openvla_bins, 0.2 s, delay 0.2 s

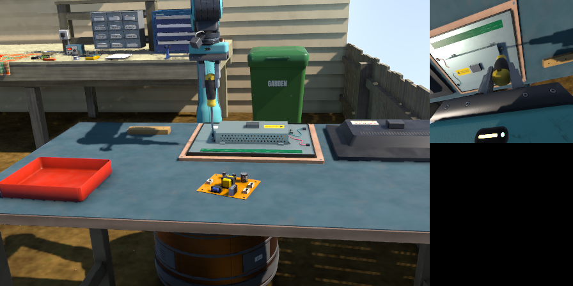R -13 -180 1237, 4 94 35, -98 -2 18, 31. Base. Camera 1296, -4 -94 -33

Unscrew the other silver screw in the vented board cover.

128 127 129 132 200 154 0 128 128 128
